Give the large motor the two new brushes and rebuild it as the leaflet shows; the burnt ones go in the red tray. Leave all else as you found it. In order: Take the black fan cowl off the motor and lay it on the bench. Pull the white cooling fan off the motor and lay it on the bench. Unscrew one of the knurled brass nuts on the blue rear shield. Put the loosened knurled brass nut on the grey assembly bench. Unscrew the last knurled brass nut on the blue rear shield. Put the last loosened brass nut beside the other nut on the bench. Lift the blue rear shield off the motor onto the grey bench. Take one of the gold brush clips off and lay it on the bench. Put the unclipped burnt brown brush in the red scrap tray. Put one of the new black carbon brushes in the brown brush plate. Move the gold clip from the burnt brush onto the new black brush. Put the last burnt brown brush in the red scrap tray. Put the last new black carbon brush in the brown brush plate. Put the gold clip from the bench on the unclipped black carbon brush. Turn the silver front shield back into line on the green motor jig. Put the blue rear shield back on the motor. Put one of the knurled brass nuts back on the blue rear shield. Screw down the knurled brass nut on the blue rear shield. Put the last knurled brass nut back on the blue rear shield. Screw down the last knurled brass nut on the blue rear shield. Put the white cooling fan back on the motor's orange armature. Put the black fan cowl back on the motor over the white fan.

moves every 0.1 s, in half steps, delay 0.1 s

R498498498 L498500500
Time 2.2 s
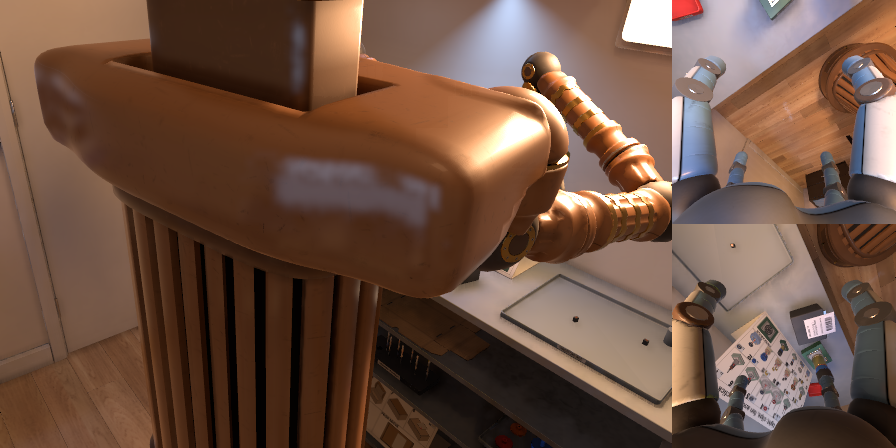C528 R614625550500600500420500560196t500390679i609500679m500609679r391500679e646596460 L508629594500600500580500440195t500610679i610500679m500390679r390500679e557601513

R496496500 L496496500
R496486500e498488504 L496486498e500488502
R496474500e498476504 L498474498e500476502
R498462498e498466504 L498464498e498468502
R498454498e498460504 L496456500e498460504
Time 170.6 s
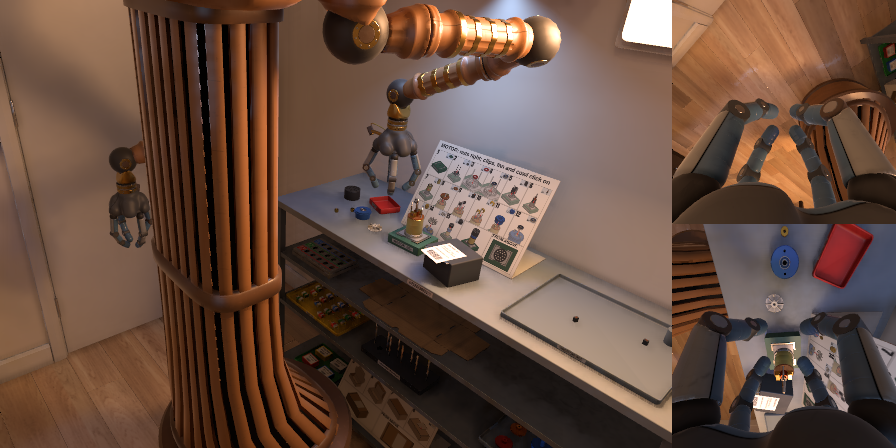C528 R549657627500600501600500492071t500455678i544500678m500545678r455500679e612538558 L340724635500600500563500578030t500525679i524500679m500475679r475500679e426620680

R554454434e525454418
R554482436498496500500e518472427
R549510440498492500500e513486439
R536524457500492500500
R522526472500494500500
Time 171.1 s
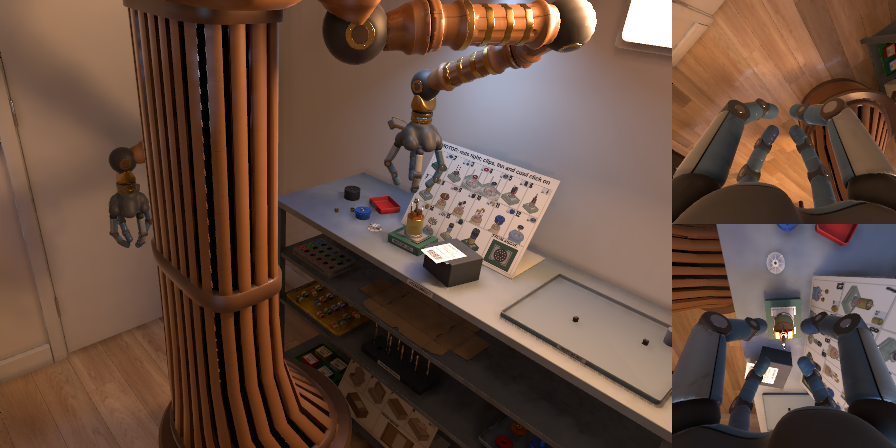C528 R563649610500600500600500495071t500455678i545500679m500545679r454500679e618528537 L340724635500600500563500578030t500525679i524500679m500475679r475500679e426620680

R511516485
hold
hold
hold
hold
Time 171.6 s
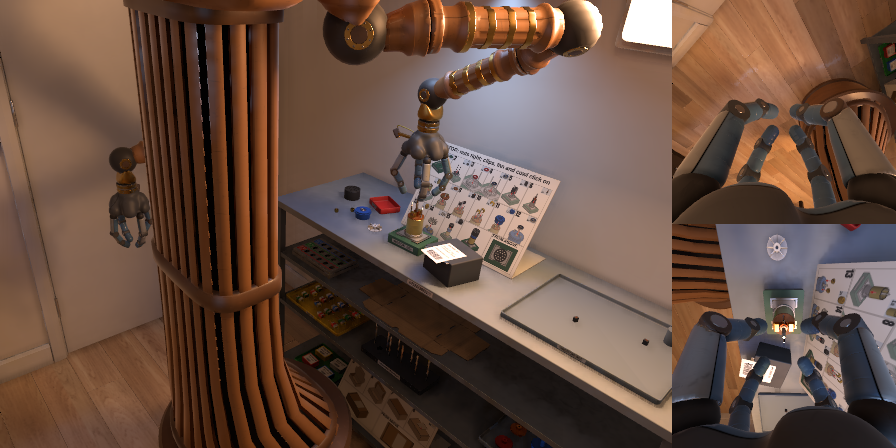C528 R566653606500600500600500498071t500455678i545500679m500545679r454500679e618529533 L340724635500600500563500578030t500525679i524500679m500475679r475500679e426620680

hold
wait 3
R498516496
R498538496
R500560498500498500500e499544516 Le502498502
R502576498e496550518
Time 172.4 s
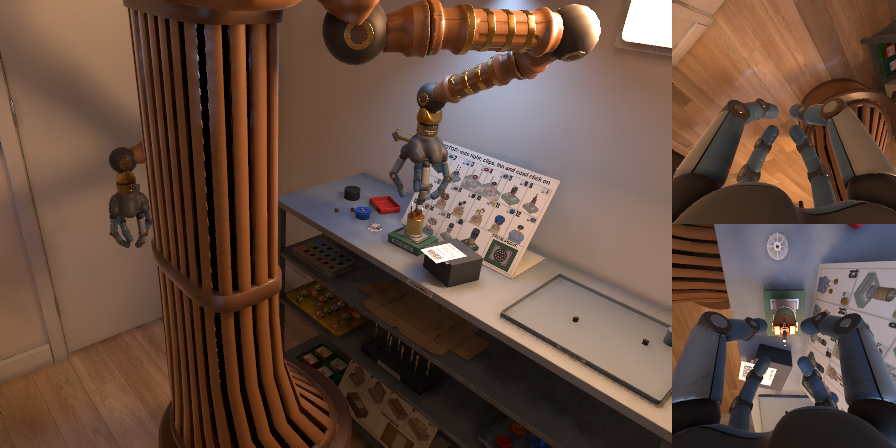C528 R566657606500600500600500498071t500455678i545500679m500545679r454500679e618533534 L340724635500600500563500578030t500525679i524500679m500475679r475500679e426620680

R500582498e495562514
R498578496e493562511
R498564496e493548509
R498550496t500502500i498500500m500498500r502500500e493538507
R500536496t500504500i496500500m500496500r504500500
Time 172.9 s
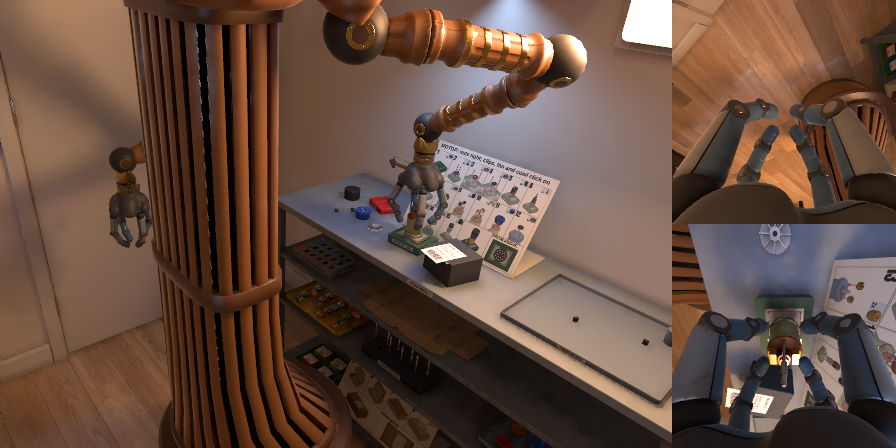C528 R566678606500600500600500499071t500455678i545500679m500545679r454500679e617548538 L340724635500600500563500578030t500525679i524500679m500475679r475500679e426620680

R498526498i496500500m500496500r505500500
R500518498t500504500i496500500m500496500r505500500
R500516498i495500499m500495499r505500499
Rt500510496i485500494m500485494r515500494
Rt500501499i498500499m500498499r503500499
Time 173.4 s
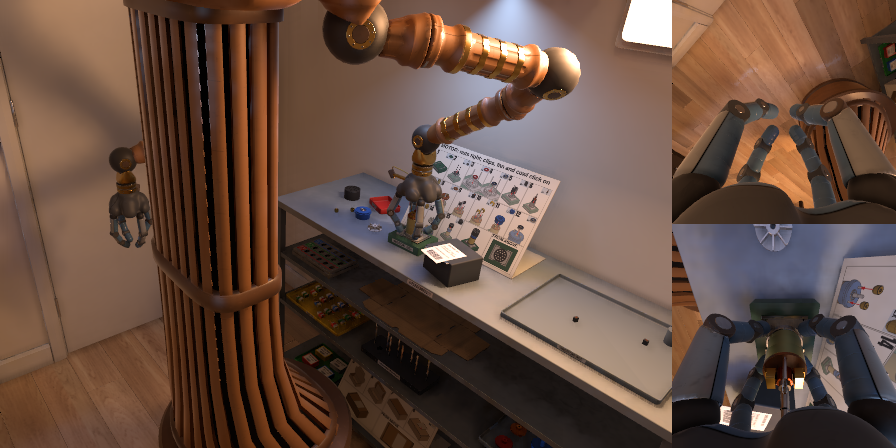C528 R566686606500600500600500499060t500460678i540500678m500540678r460500678e616554538 L340724635500600500563500578030t500525679i524500679m500475679r475500679e426620680

Rt500506498i492500497m500492497r508500497
Rt500501501i498500500m500498500r502500500
hold
Rr502500500
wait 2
Ri499500500m500499500r501500500
Ri499500500m499500500r499500500
Rt500499500i501500500m500501500
Rt500498500i502500500m500502500r498500500
Rt500497500i503500500m500502500r498500500
Ri502500500m500502500
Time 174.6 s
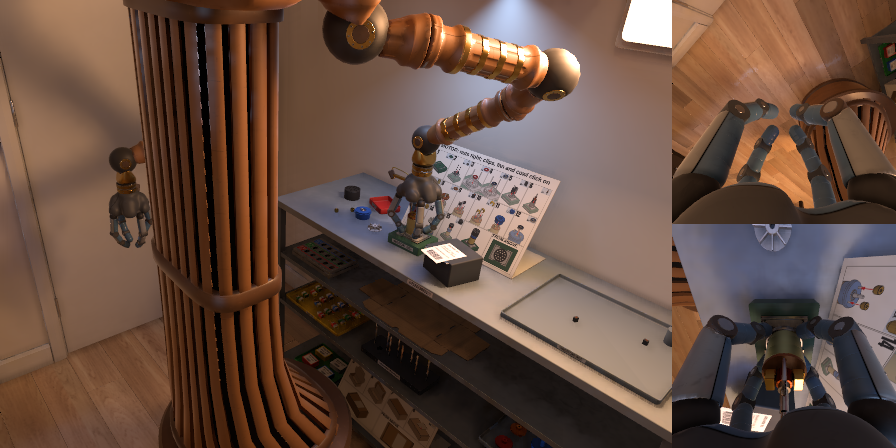C528 R566686606500600500600500499054t500463678i536500677m499536677r464500677e616554538 L340724635500600500563500578030t500525679i524500679m500475679r475500679e426620680

hold
Rt500499500r499500500
R500494498t500498501i502500501m500502501r497500501
R500486498t500498501i503500501m500503501r497500501
R498486496i503500501m501503501r497500501
R498492496t500499500m501503501r498500501
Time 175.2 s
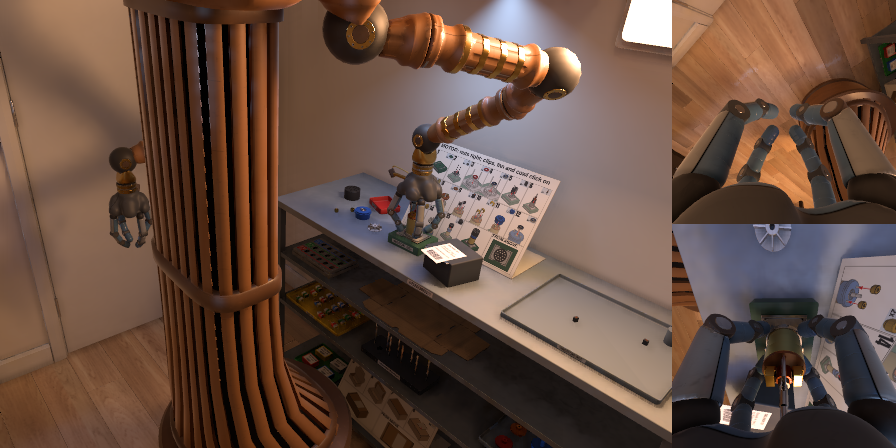C528 R566684606500600500600500499060t500460679i540500678m499539678r460500678e616553538 L340724635500600500563500578030t500525679i524500679m500475679r475500679e426620680

Rt500499500
Ri501500501
hold
R500504498r501500500
R500512498t500505498i492500497m500493498r508500497e497506508
R498512498t500502500i498500500m500499500r502500500
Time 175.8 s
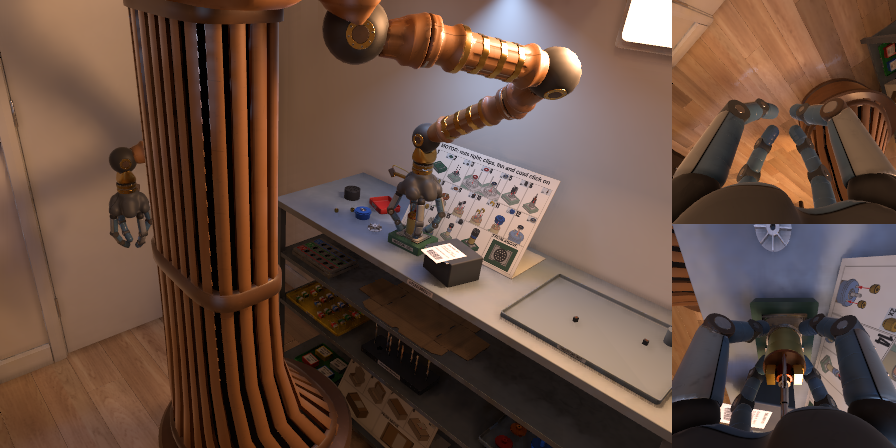C528 R566684606500600500600500499063t500459678i541500679m500541678r459500679e616553538 L340724635500600500563500578030t500525679i524500679m500475679r475500679e426620680

Rt500503499i494500498m500495498r505500498
Rt500508498i487500496m500488496r512500496
Rt500501500i498500500m500499500r502500500
Rt500501500i497500499m500498500r503500500
Rt500499500
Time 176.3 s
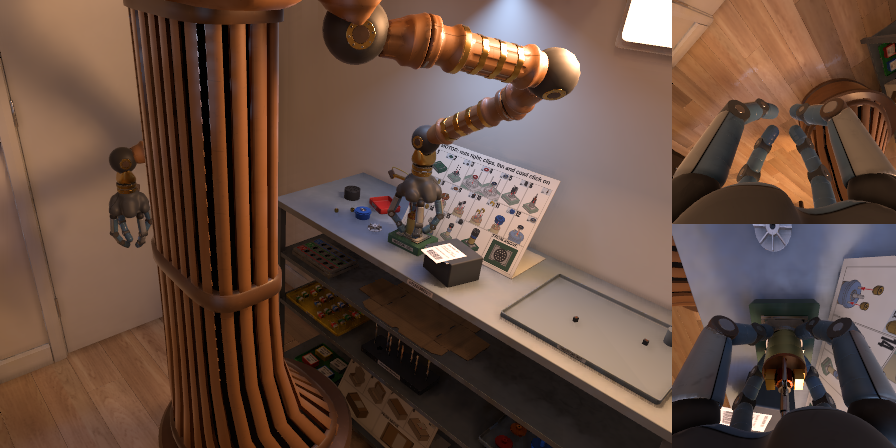C528 R566685606500600500600500499051t500465677i535500677m500535677r466500677e616553538 L340724635500600500563500578030t500525679i524500679m500475679r475500679e426620680

hold
Rr502500499
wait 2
Ri498500499r501500499
Rt500497501i502500501m500502501r498500501
R500500496t500495502i506500502m500506502r494500502
Rt500494502i507500502m500507502r493500502
R500500498i506500501r494500501
Ri503500500
R500494498
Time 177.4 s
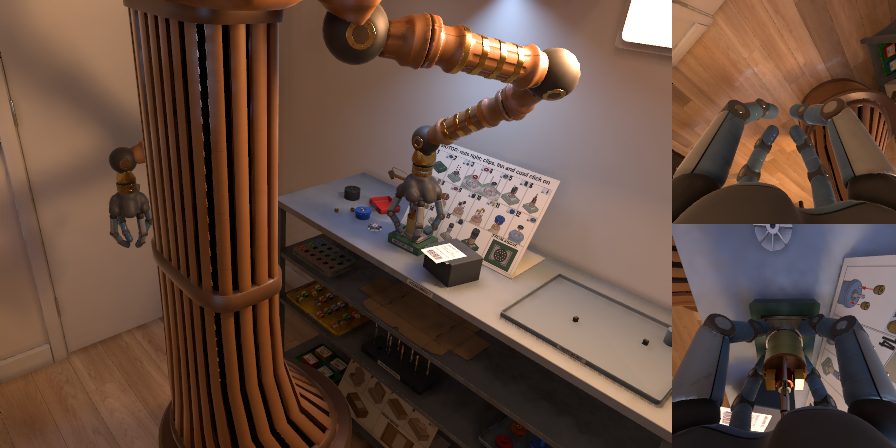C528 R566686606500600500600500499064t500458679i542500679m500541679r459500679e616554538 L340724635500600500563500578030t500525679i524500679m500475679r475500679e426620680

R500486498
R500486498
hold
R498498496
hold
hold
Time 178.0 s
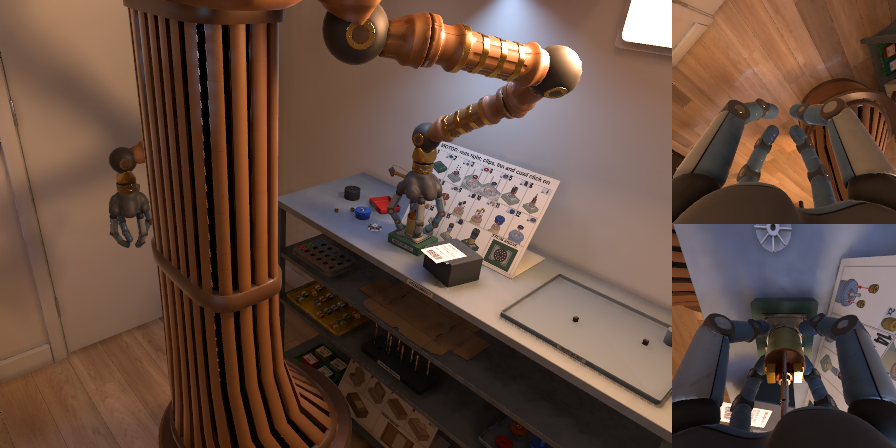C528 R566684606500600500600500499064t500458679i542500679m500542679r458500679e616552538 L340724635500600500563500578030t500525679i524500679m500475679r475500679e426620680

R500506498t500502500i499500500m500499500r501500500
R500514498t500506498i493500498m500492498r508500498
Rt500502500i498500500m500498500r502500500
R500502498t500504499i495500499m500495499r505500499
Rt500508497i489500496m500489496r511500496
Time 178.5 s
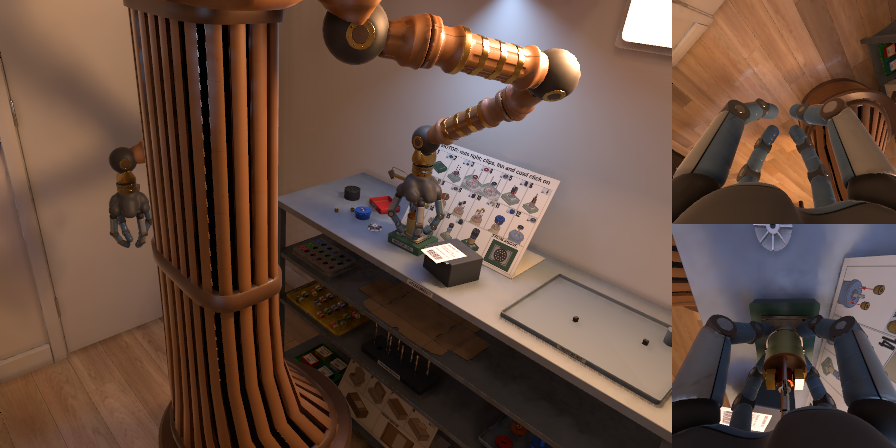C528 R566686606500600500600500499057t500462678i539500678m500538678r462500678e616554538 L340724635500600500563500578030t500525679i524500679m500475679r475500679e426620680

Rt500503501i497500501m500497501r503500501
Rt500498501i502500501m500501501r498500501
Rt500501499i497500499m500496498r503500499
Rt500505498i494500498m500493497r507500498
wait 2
Rt500503499
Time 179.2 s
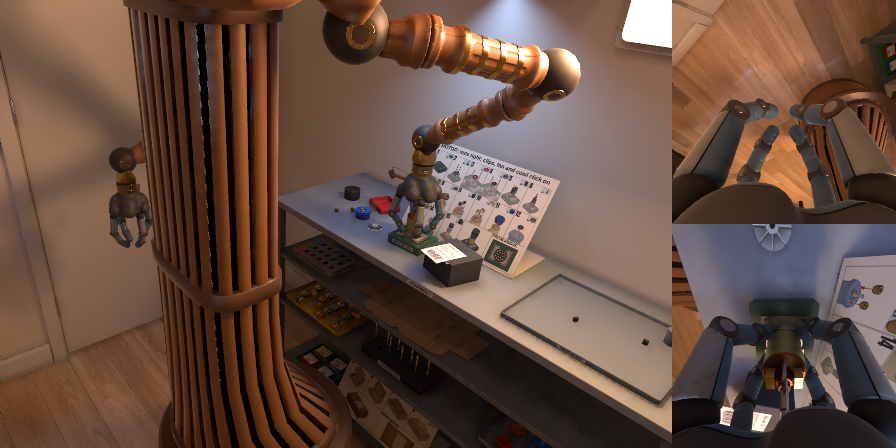C528 R566685606500600500600500499048t500466678i534500678m500533677r467500678e616554538 L340724635500600500563500578030t500525679i524500679m500475679r475500679e426620680

hold
Ri495500498
R500494498
R500486498e502486504
R498484498500498500500i495500498m500495499r505501498
R498484498500496500500t500504499i494500498m500494498r506501497
R498490498500488500500i492500498m500493498r507501497
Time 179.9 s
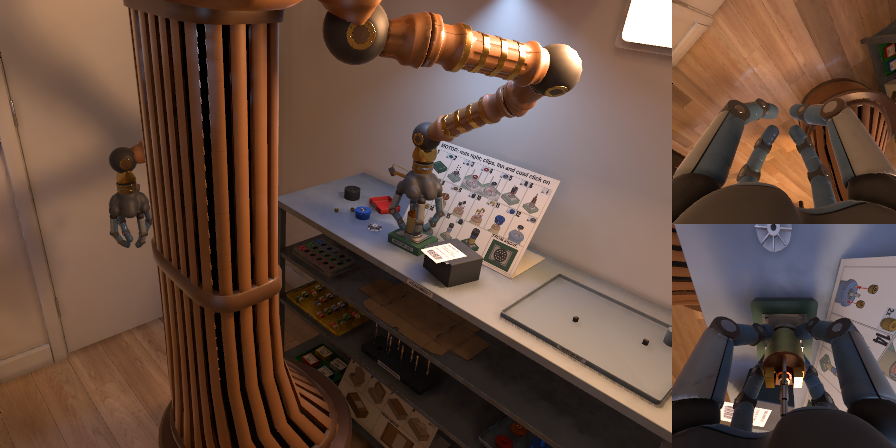C528 R566683606500600500600500500047t500467678i534500677m500533678r468500678e616551538 L340724635500600500563500578030t500525679i524500679m500475679r475500679e426620680

R500494498500480500500t500505498i491500497m500491497r508500496
R500498498500472500500t500506497i490500496m500490496r509500496
R500498498500466500500t500507497i489500495m500489495r510500495
R500498498500464500500i488500495m500488495r511501495e500502498
R500498498500462500500t500508496i487500494m500487494r512501494
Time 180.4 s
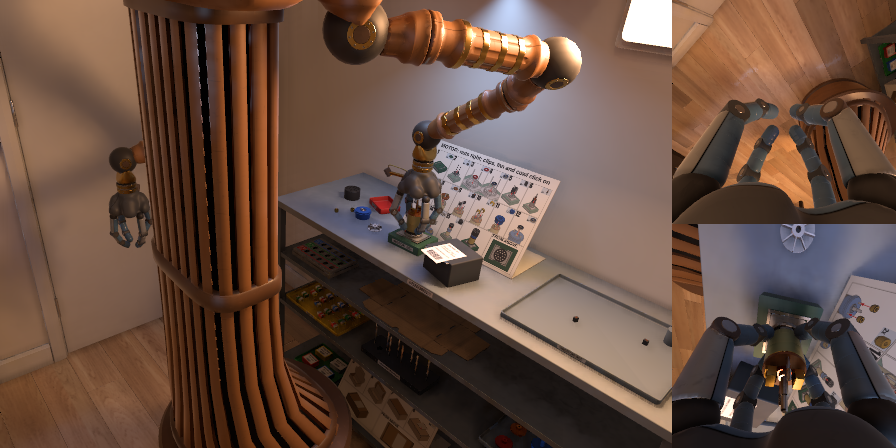C528 R566682606500600500597500524045t500467678i533500678m500532677r468500677e616548541 L340724635500600500563500578030t500525679i524500679m500475679r475500679e426620680

R500498496500462500500t500509496i486500493m500486494r513501494
R500498498500464500500i485500493m500485494r514500494e499492508
R498498498500464500500t500510496i484501493m500484493r515500494e501516488
R500498498500462500500t500511495i483501492m500483492r517500492
R500498496502462500500t500512495i482501492m500482492r518500492
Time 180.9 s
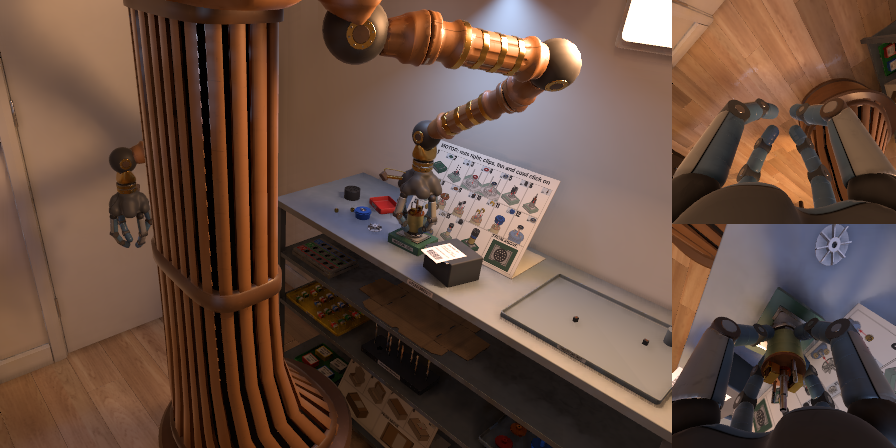C528 R566682606500600500582500557045t500468677i533500677m500532677r468500677e616549540 L340724635500600500563500578030t500525679i524500679m500475679r475500679e426620680

R500498498502464500500i481500491m500481491r519501491
R498498498500464500500t500513494i479500490m500480490r520501490e501510492
R500498500500462500500t500514493i478500489m500478489r521500489e501514488
R500498498500462500500
R500498496500462500500t500515493i476501488m500477488r523500488
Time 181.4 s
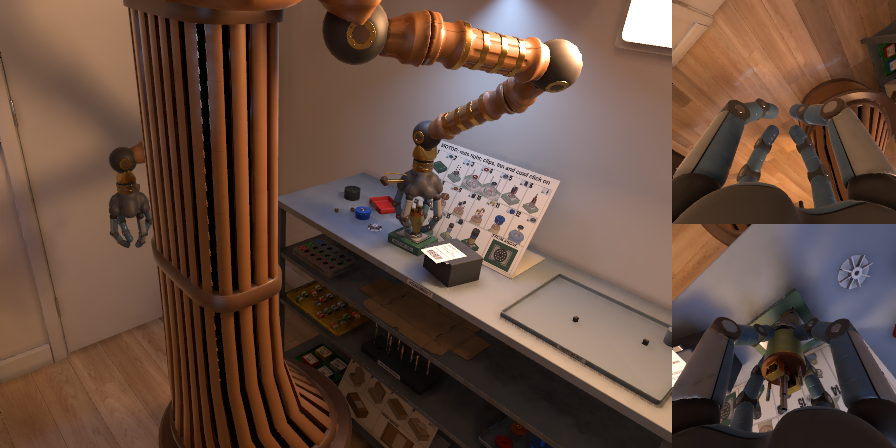C528 R566682607500600500557500582044t500468677i532500677m500532677r469500677e616549539 L340724635500600500563500578030t500525679i524500679m500475679r475500679e426620680

R500498498500464500500t500516492i475501487m500475487r524500488e501508494
R500498498500464500500i474500486r525500487e501514488
R500498496500462500500t500517492i473500486m500473486
R500498498500462500500t500518491i472500485m500472485r527501486
R498498498500466500500t500519490i471501484r528501485e500502500
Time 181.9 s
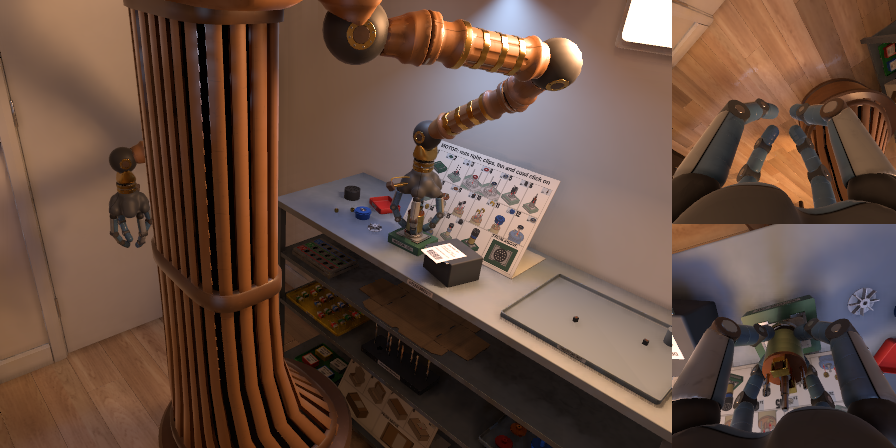C528 R567682606500600500524500597044t500468677i532500677m500531677r469500677e616549540 L340724635500600500563500578030t500525679i524500679m500475679r475500679e426620680

R498498498500470500500t500520490m500471484r529501484e501514488
R500500498500478500500i469501483m500470483
R500502498500486500500t500521489i468500482m500469482r531500483
R500506498500492500500i468500481m500468481r531500482
R500508498
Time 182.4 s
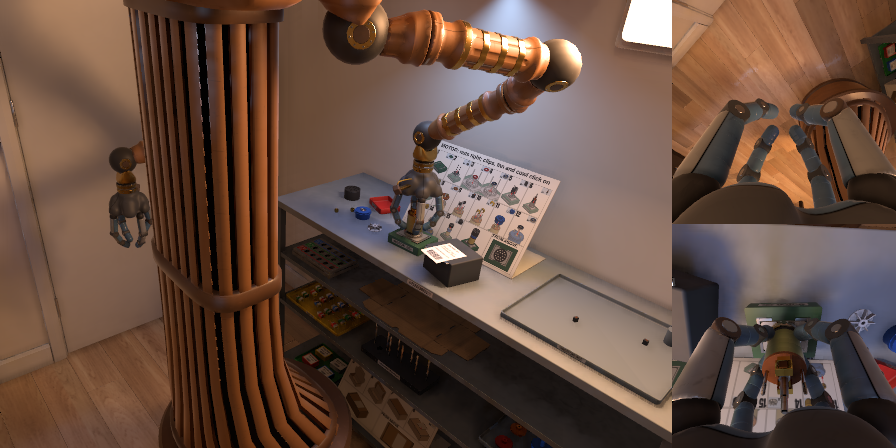C528 R566683607500600500502500600044t500468677i532500677m500531677r469500677e616549540 L340724635500600500563500578030t500525679i524500679m500475679r475500679e426620680

hold
R498500496
hold
R500498498
hold
